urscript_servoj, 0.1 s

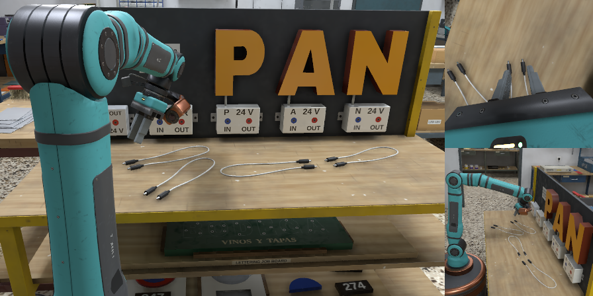R joints 28 -1 106 21 96 45, 539 -166 82, -14 48 -87, 96 27 0, 32. Camera -458 -14 440, 86 -36 -37, -38 -92 1
servoj([0.4918, -0.0202, 1.8511, 0.3662, 1.6788, 0.7804])
rq_move(180)

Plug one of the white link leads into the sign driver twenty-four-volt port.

servoj([0.4909, -0.0162, 1.8976, 0.4202, 1.6316, 0.8282])
